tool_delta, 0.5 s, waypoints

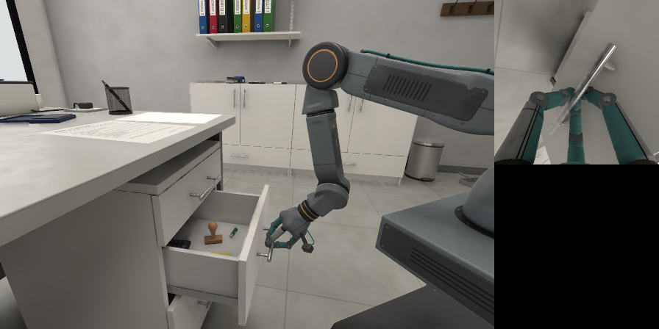R 75 465 610, -63 77 14, -75 -64 15, 0, tips 0 -10 145, 5 1 144, -5 1 144. Camera 528, 0 33 95, 100 -1 0

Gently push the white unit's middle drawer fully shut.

R500606587500500500535t500526482i469484469m531484470
